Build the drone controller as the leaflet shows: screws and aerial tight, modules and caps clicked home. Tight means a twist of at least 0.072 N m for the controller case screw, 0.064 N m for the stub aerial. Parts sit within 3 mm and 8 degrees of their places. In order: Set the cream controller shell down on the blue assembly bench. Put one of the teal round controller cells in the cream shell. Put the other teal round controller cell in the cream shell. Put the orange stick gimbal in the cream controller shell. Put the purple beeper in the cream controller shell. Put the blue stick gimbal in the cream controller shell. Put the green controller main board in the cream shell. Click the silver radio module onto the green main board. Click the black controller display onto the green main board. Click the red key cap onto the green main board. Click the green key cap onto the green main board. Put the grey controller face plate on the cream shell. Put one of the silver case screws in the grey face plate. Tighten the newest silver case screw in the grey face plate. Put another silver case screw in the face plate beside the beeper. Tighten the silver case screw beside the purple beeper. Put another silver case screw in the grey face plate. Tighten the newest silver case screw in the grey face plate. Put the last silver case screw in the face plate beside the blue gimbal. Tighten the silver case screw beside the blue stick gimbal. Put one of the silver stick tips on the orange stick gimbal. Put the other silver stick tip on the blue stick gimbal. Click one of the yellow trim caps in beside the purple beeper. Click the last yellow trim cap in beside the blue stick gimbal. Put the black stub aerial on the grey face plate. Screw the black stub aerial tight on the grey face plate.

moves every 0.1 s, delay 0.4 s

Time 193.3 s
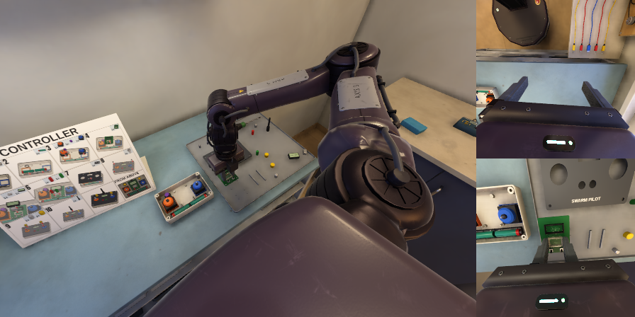C552 R485644342501600501581499559027e553549347 L398607231500600500415500447110e394525158 E454552

R462514488
R480526493e472510493
R494525498e486509496
R500516500e494509498
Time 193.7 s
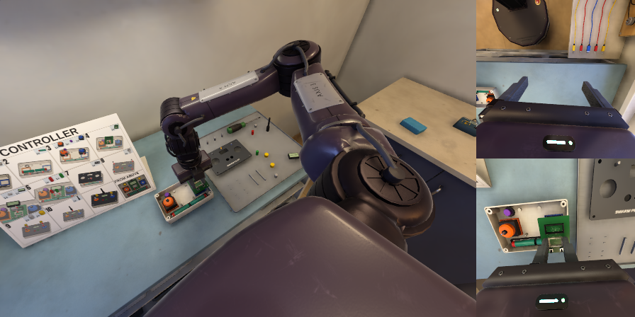C551 R459644334501600500582499558027e526550349 L398607231500600500415500447110e394525158 E454552

R503508500
hold
hold
R501499500
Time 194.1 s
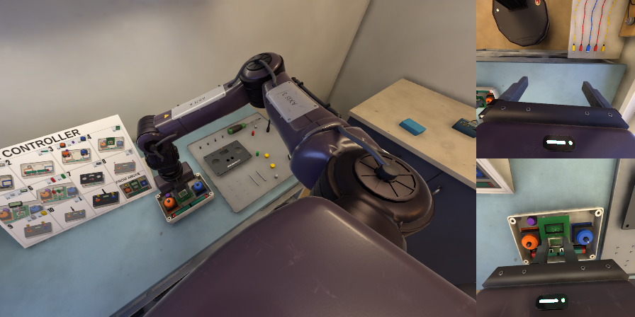C551 R447654331501600500581499558027e512554346 L398608230500600500415500447110e394526158 E454552

hold
hold
R502499500
hold
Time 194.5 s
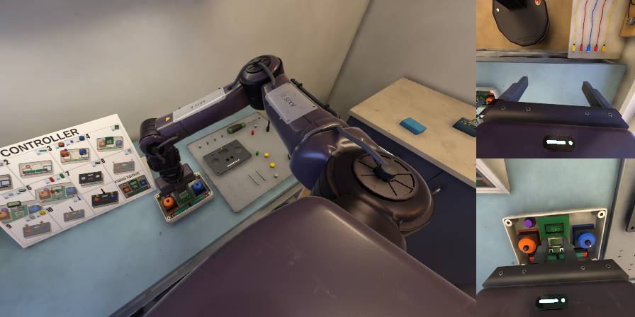C551 R447656330501600500581499558027e512555346 L398607230500600500415500447110e394526158 E454552

hold
R502500500
hold
hold
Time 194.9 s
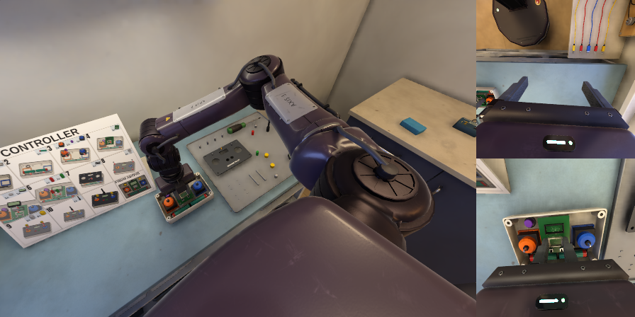C551 R447656331501600500581499558027e512555346 L398607230500600500415500447110e394526158 E454552

R501499500
hold
hold
hold
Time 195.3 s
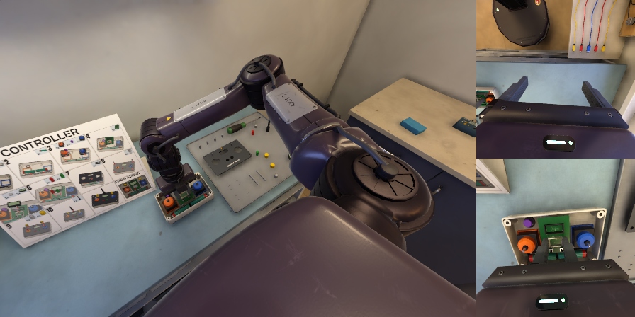C551 R448656331501600500581499558027e512555346 L398607230500600500415500447110e394526158 E454552

hold
hold
hold
R501503500
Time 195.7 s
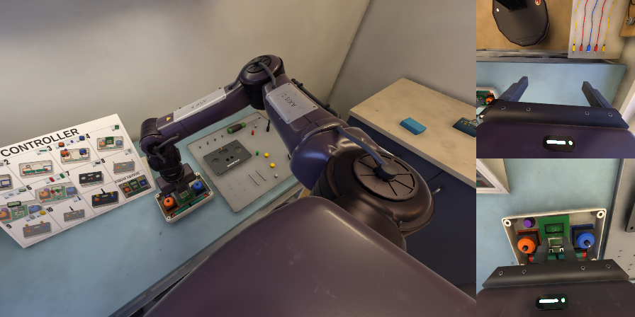C551 R448656331501600500581499558027e512555346 L398607230500600500415500447110e394526158 E454552

R502507499
R502508499
R501506500
R501503500
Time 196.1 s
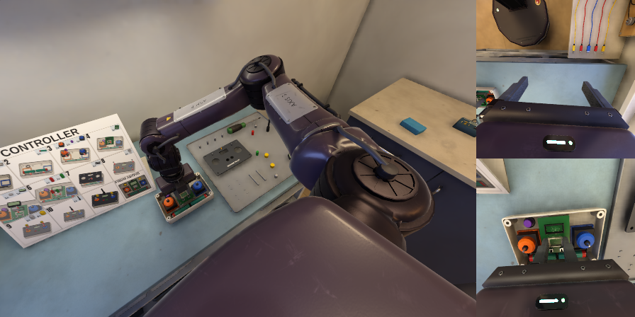C551 R448656331501600500581499558027e512555346 L398607230500600500415500447110e394526158 E454552

hold
hold
hold
hold
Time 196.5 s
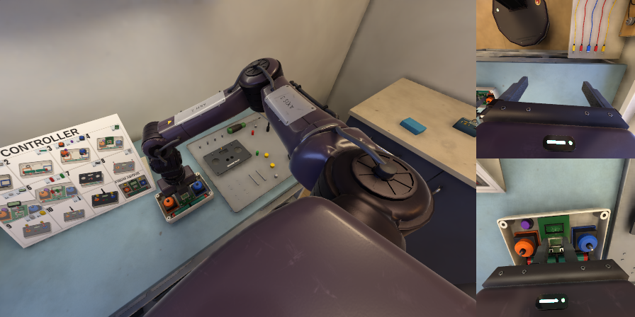C551 R448659331501600500581499558027e512557346 L398607230500600500415500447110e394526158 E454552

R501500500500500500510
R501500500500500500507
hold
hold
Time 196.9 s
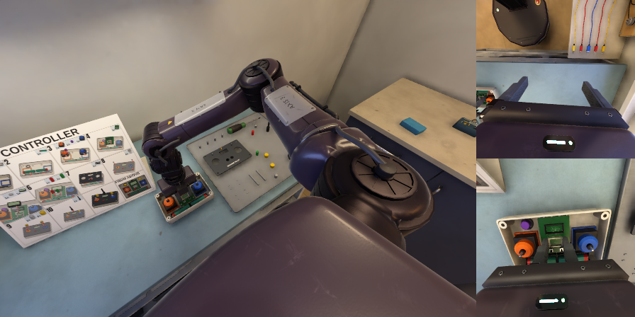C551 R448659331501600500581499558027e512557346 L398607230500600500415500447110e394526158 E454552

hold
hold
hold
hold
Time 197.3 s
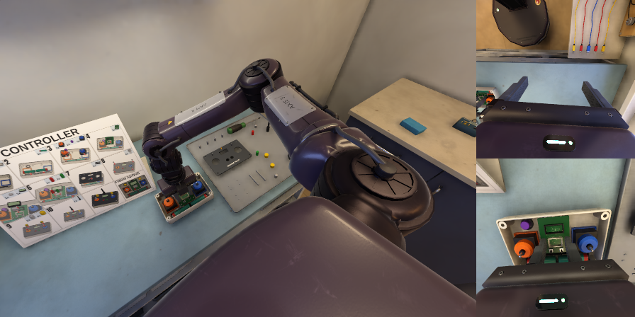C551 R448659331501600500581499558037e512557346 L398607230500600500415500447110e394526158 E454552

hold
hold
hold
hold
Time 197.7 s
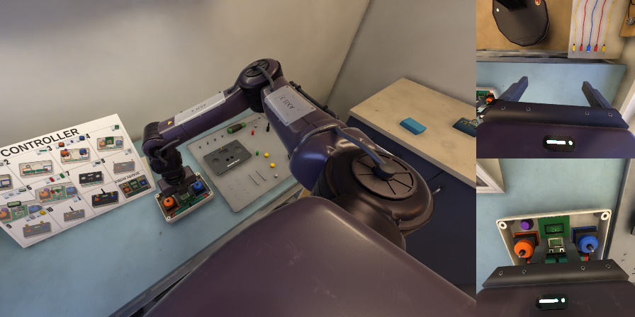C551 R448659331501600500581499558034e512557346 L398607230500600500415500447110e394526158 E454552

hold
R502490499
R503479500500501500500
R510469504500506501500
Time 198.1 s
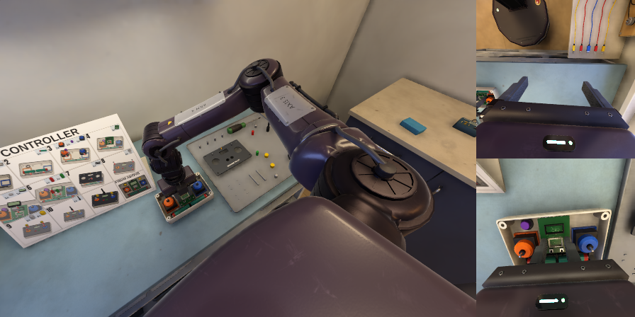C551 R448659331501600500581499558034e512557346 L398607230500600500415500447110e394526158 E454552

R522466509500512500496
R538477516500520500500
R550493521500528500500
R555500524500531500500e554499502
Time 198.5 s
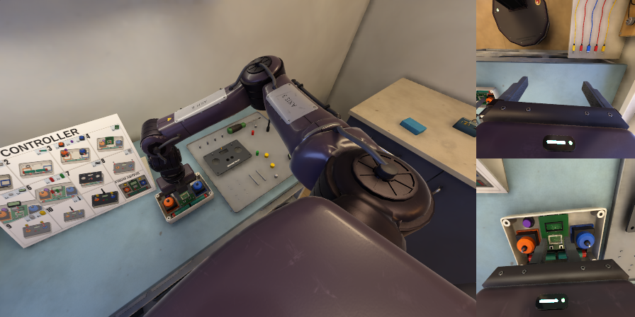C551 R448655331501600500582499558034e513555346 L398607230500600500415500447110e394526158 E454552

R556500524500531500500
R555499523500531500500
R556500523500531500500
R555500523500531500500
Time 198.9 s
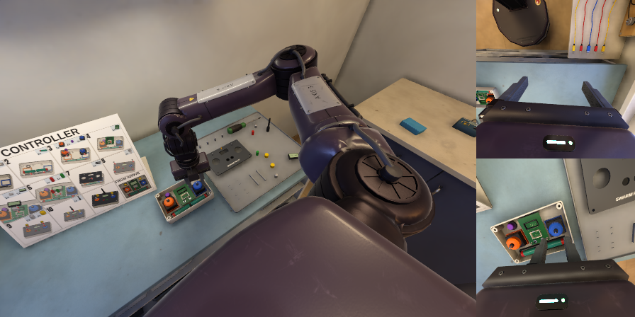C551 R463645337500600501595500531030e531552350 L398607230500600500415500447110e394526158 E454552

R555500523500531500500
R555500523500531500500
R555500523500531500500
R554499523500531499500
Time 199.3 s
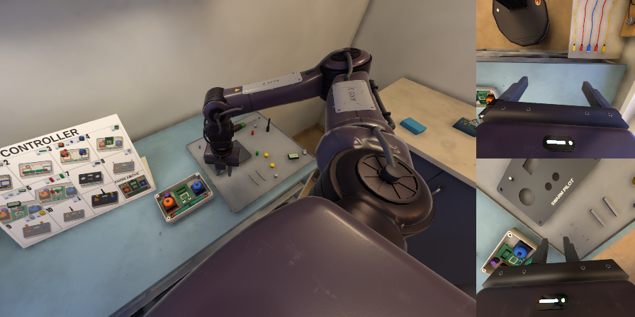C551 R487645348500600500598500483030e557552345 L398607230500600500415500447110e394526158 E454552

R554499523500531499500
R554499523500531500500
R555500523500531500500
R555500523501531500500e516503482
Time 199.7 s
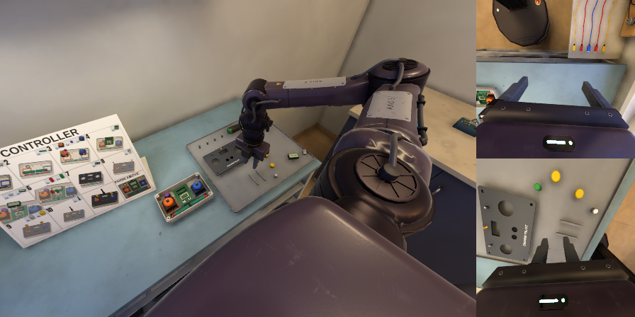C551 R512646359499600500579501439030e577553335 L397607231500600500415500447110e393526158 E454552

R554499523501531500500e512504484
R554499522500531500500e508503489
R552500522500530500500e504501495
R546504519500526499500
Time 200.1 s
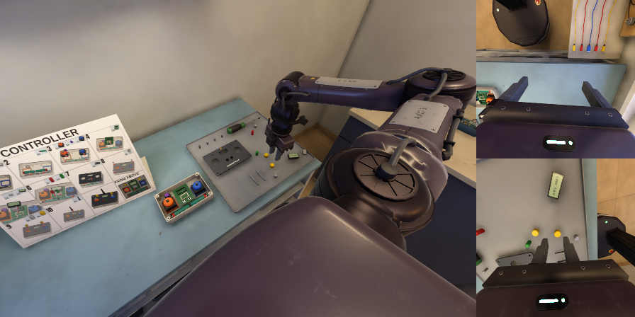C551 R536646370500600500541500409030e589552324 L397607231500600500415500447110e393525158 E454552

R536508514500521499500
R519511508501512500500
R505511502501503500500
R500506499
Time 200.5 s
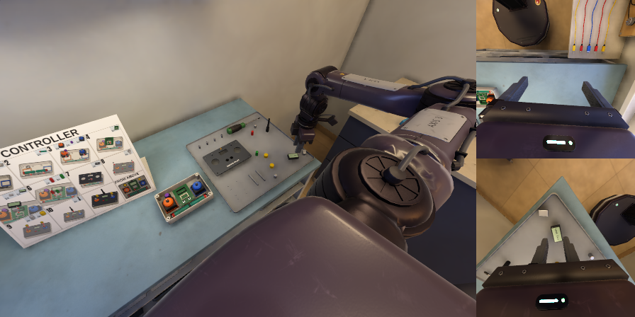C551 R560646380499600500494500400030e593554319 L397608231500600500415500447110e393526159 E454552

hold
hold
R500499498
hold
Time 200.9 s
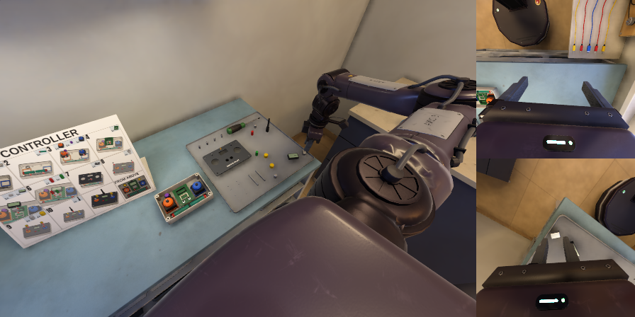C552 R570651385499600500474500403030e592553320 L397607231500600500415500447110e393526158 E454552

hold
hold
hold
hold
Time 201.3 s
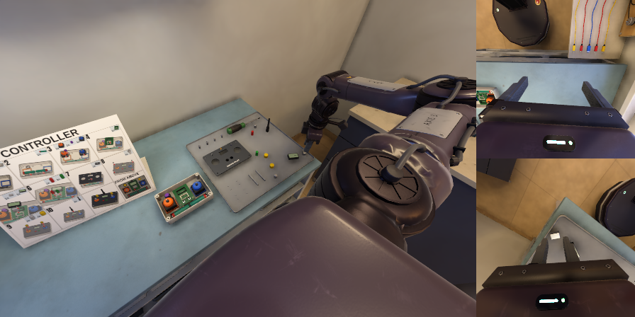C551 R570652385500600500474500403030e592553320 L397607231500600500415500447110e393526158 E454552

hold
hold
R499499498
hold
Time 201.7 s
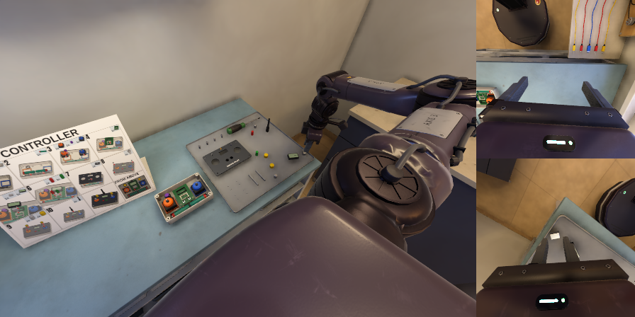C551 R570652384500600500474500403030e592553320 L397607231500600500415500447110e393526158 E454552

hold
hold
hold
hold
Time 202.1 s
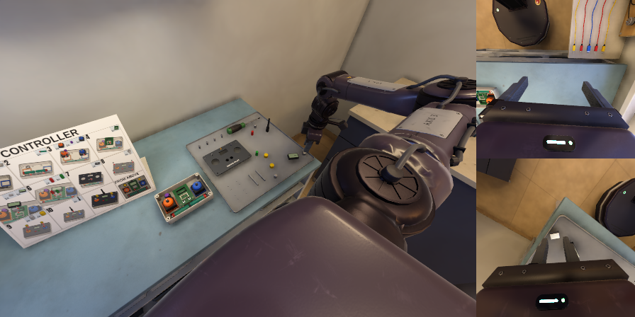C551 R570652384500600500474500403030e592553320 L397607231500600500415500447110e393526158 E454552

hold
R501506500500494500500
R501514501500490500500
R501517500500493500500
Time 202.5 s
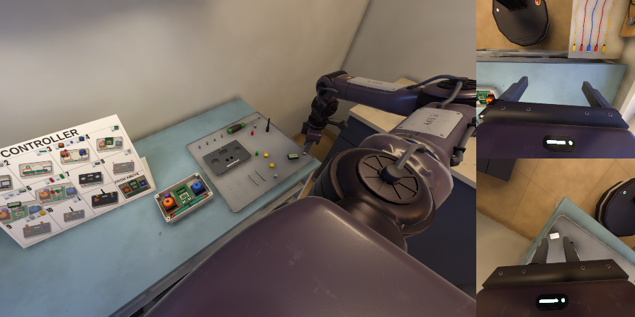C551 R570652384500600500474500403030e592553320 L397607231500600500415500447110e393526158 E454552

R500516499
R500509499
R500502499
hold
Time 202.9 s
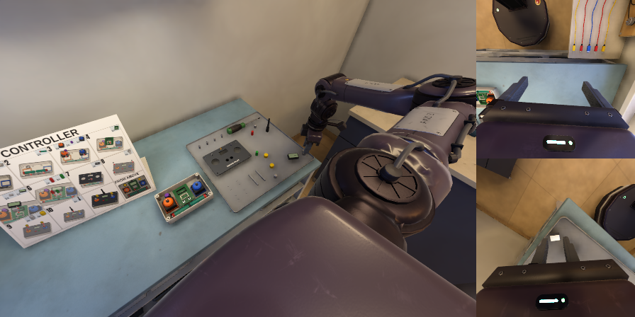C551 R570655385500600500482500402030e591553322 L397607231500600500415500447110e393526159 E454552

R500500499500500500470
hold
hold
hold
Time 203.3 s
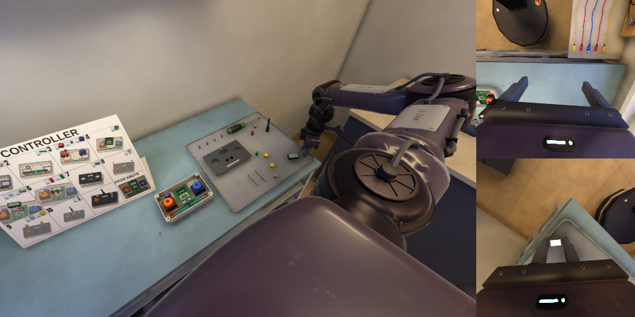C551 R570660385500600500484500401030e590553323 L397608231500600500415500447110e393526158 E454552

hold
hold
hold
hold
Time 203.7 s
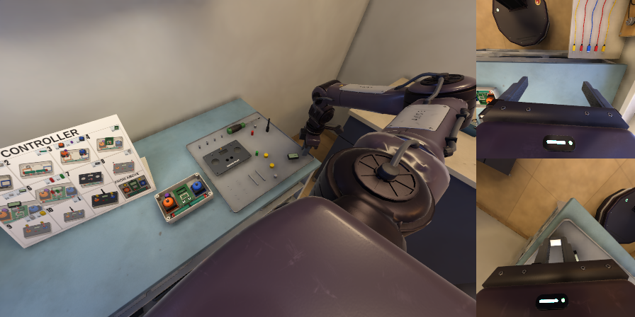C551 R570660385500600500484500401021e590553323 L397608231500600500415500447110e393525159 E454552

hold
hold
hold
hold
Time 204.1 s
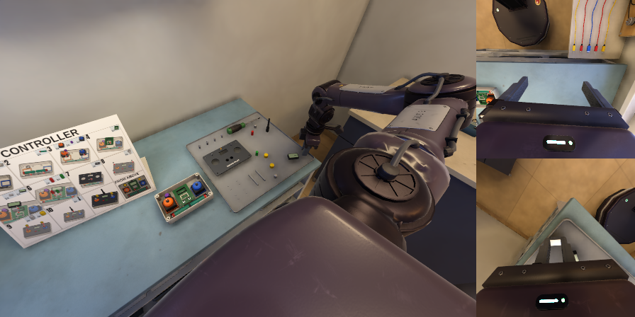C551 R570660385500600500484500401021e590553323 L397608231500600500415500447110e393526159 E454552

R500489498
R500476497
R498465497500498500500
R492461495500495500500
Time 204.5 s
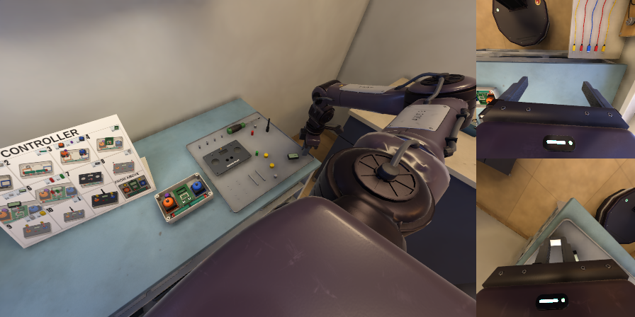C551 R570660385500600500484500401021e590553323 L397608231500600500415500447110e393525159 E454552

R472473487500485500500
R453490478500475499500
R443498474500470499500
R441499474499468500500
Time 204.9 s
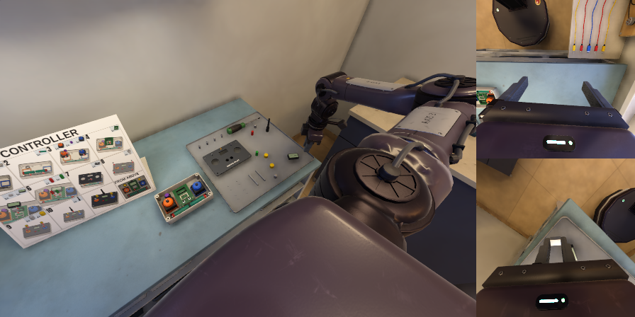C552 R570651384500600500485500401021e592553320 L397607231500600500415500447110e393526158 E454552

R441499473499467501500
R442499473500468501500
R443499473500468501500
R442499473500468500500
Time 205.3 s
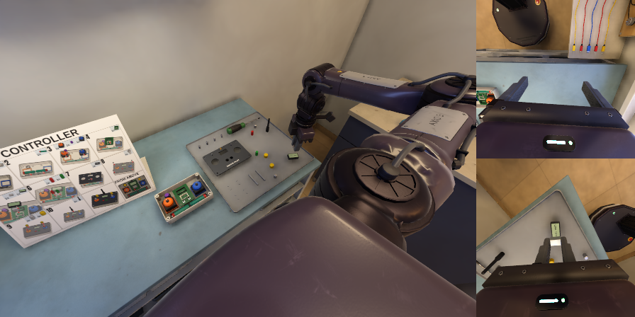C551 R552644377501600501519500402021e592552320 L397608231500600500415500447110e393525159 E454552

R442499473500469500500
R442499473500468500500e461501529
R442500473500468500500e455498528 Le500498501
R442499474500468501500
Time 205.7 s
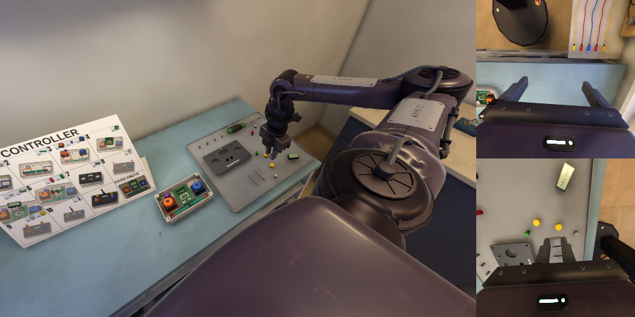C551 R526644365500600500564500423021e585552328 L397607231500600500415500447110e393525158 E454552

R443499474499468501500
R443499473499469500500
R443499473500469500500e438494514
R442499473500468501500e435488507
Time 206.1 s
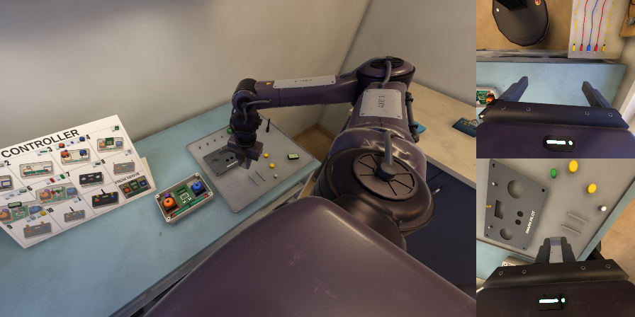C551 R499644354500600500593500463021e568553341 L397608231500600500415500447110e393525158 E454552

R442499474500468501500e434486501
R446501475500470501500
R459513481500477501500
R476525488500486500500
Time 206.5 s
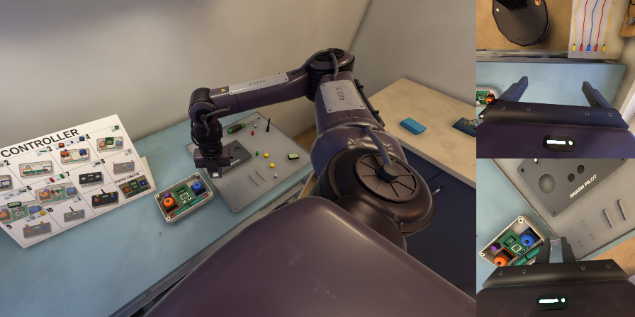C552 R474644342501600499599499512021e543552349 L398607230500600500415500447110e394525158 E454552

R490525495500494501500
R498518499500498501500
R502508500
R502502500
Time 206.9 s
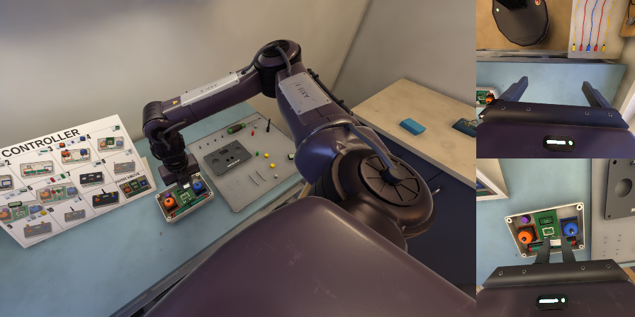C551 R451647332501600500585500553021e517549348 L398608231500600500415500447110e394525159 E454552

hold
hold
hold
hold
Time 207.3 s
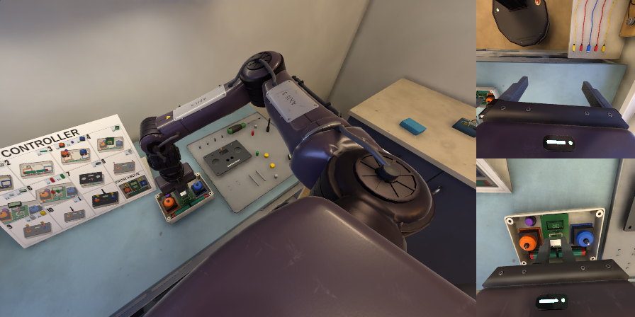C552 R448655330500600500581500559021e512554346 L398608230500600500415500447110e394525158 E454552

R503499500
hold
R502500501
hold
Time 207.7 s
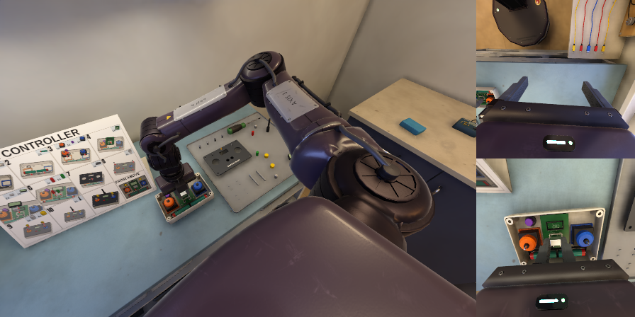C551 R448655331500600500581500558021e512554346 L398608230500600500415500447110e394525158 E454552

hold
R501499499
hold
hold
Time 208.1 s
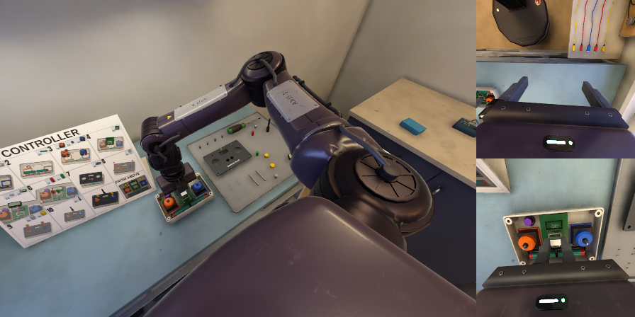C551 R448655331500600500581500558021e513554347 L398608230500600500415500447110e394525158 E454552

hold
hold
R501502499
R501505499
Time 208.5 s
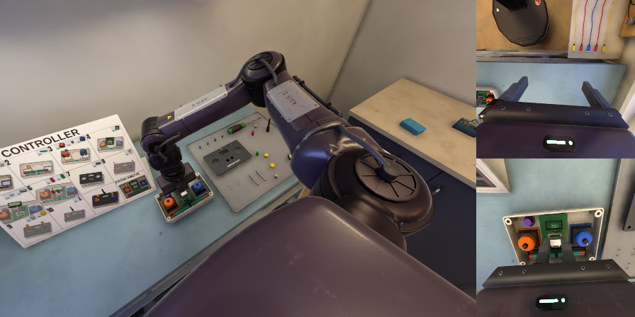C551 R448655331500600500581500558021e513554347 L398608230500600500415500447110e394525158 E454552

R501507499
R501506499500500501500
hold
hold
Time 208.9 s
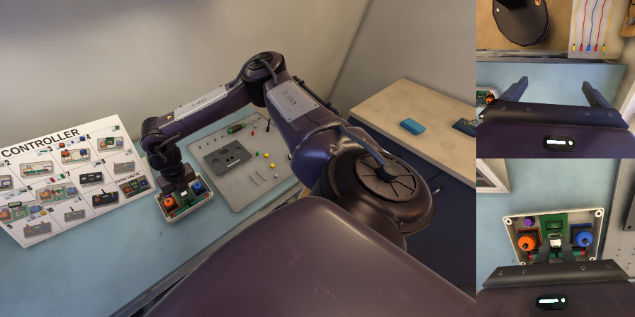C551 R448655331500600500581500558021e513554346 L398608230500600500415500447110e394525158 E454552

hold
hold
hold
hold
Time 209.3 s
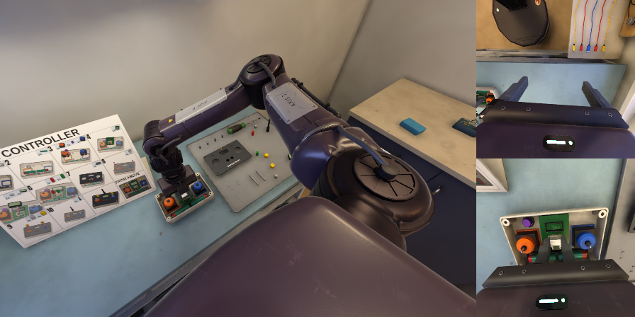C551 R448658330500600500581500558021e513555346 L398608230500600500415500447110e394525158 E454552

R501504500
R501507500
R502507500
R502507500
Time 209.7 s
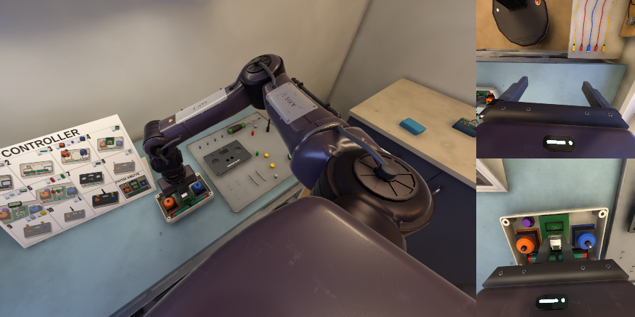C551 R448658330500600500581501558021e513555346 L398608230500600500415500447110e394525158 E454552

hold
hold
hold
hold
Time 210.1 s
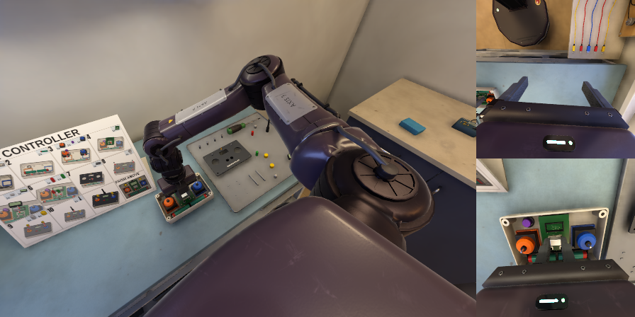C551 R448658331499600500581501558021e512556347 L398608231500600500415500447110e393525159 E454552

hold
hold
R502503500
R502500500
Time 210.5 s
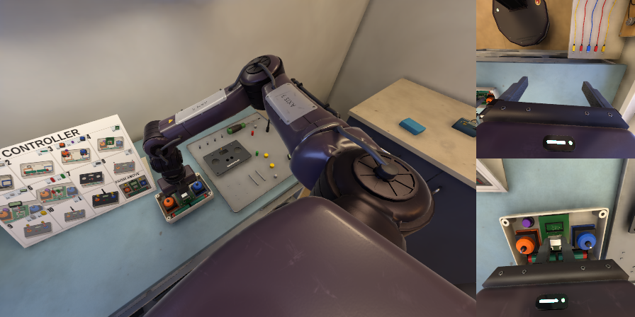C551 R448658331500600500581501558021e512556347 L397608231500600500415500447110e393525159 E454552

R502499500
R501499500500500500510
R501499499500500500506
hold
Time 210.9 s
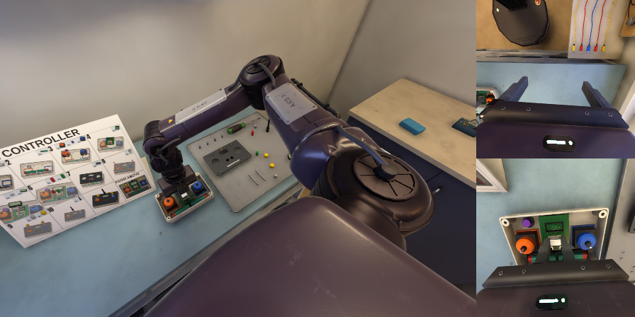C551 R448658331500600500581501558021e512555347 L397608231500600500415500447110e394525159 E454552

hold
hold
hold
hold
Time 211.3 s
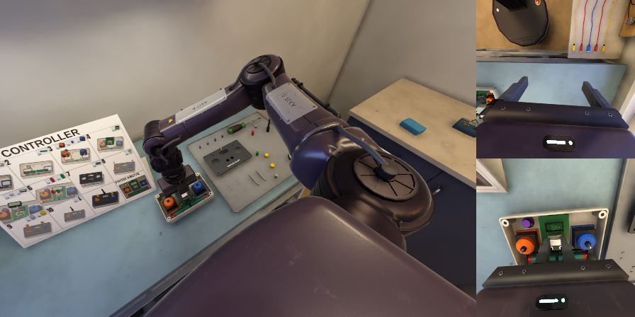C551 R448658330500600500581500558022e513555346 L398608230500600500415500447110e394525158 E454552

hold
hold
hold
hold
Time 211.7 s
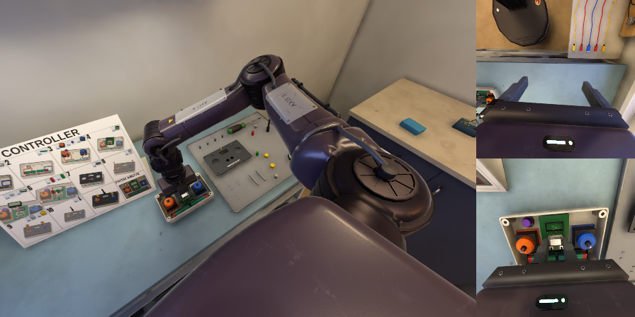C551 R448658330500600500581500558027e513555346 L398608230500600500415500447110e394525158 E454552

hold
hold
R501490500
R504480501500502500500
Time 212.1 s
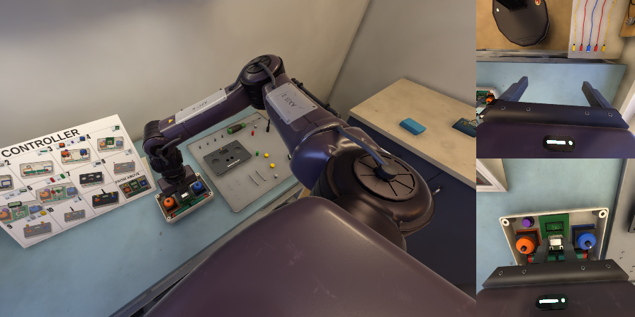C551 R448658330500600500581500558027e513555346 L398608230500600500415500447110e394525158 E454552

R514473505500512500500e516486505
R525473510500523500528
R538483516500534500500
R547495520500543500500
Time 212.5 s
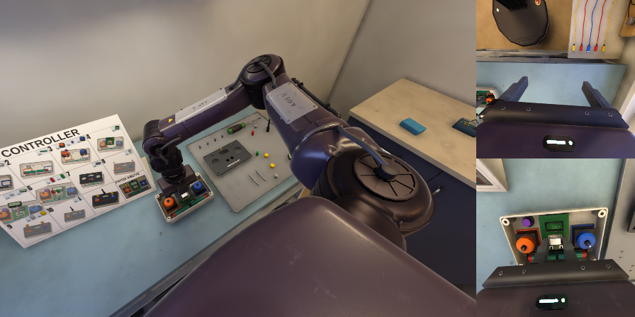C551 R448656330500600499581500558027e513554346 L398608230500600500415500447110e394525158 E454552

R550500521500546500500
R549500521500546500500
R549500520500547499500e548500494
R548499520500547500500
